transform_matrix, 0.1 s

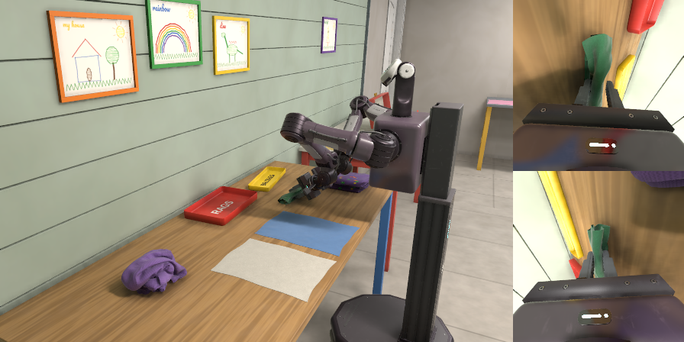R 478 -81 810, 81 16 -56, -57 0 -82, 15. L 479 37 811, 81 -16 -57, 58 0 82, 28. Base. Camera -280 1641 1486, 49 -82 -31, -86 -51 0
right matrix: 0.131 -0.570 0.811 0.478 -0.987 -0.003 0.158 -0.081 -0.088 -0.822 -0.563 0.810; gripper: 0.015
left matrix: 0.131 0.577 0.806 0.479 0.987 0.000 -0.160 0.037 -0.093 0.817 -0.570 0.811; gripper: 0.028
base: 0.000 0.000 0.000

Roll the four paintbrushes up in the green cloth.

right matrix: 0.131 -0.570 0.811 0.475 -0.988 -0.004 0.157 -0.081 -0.086 -0.822 -0.564 0.812; gripper: 0.030
left matrix: 0.130 0.578 0.806 0.476 0.987 0.002 -0.160 0.036 -0.094 0.816 -0.570 0.813; gripper: 0.031
